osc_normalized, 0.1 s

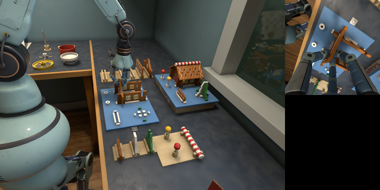R 183 -324 101, -3 8 -100, 38 -92 -8, 3, tips 0 -15 146, 5 4 146, -6 4 146. Base. Camera -493 -479 532, 81 6 -58, 11 -99 5

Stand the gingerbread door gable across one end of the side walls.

[0.000, 0.000, -0.023, 0.000, 0.000, 0.000, 1.00, 0.000, 0.000, 0.000, 0.000, 0.000, 0.000, 0.000, 0.000, 0.000, 0.000, 0.000, 0.000]
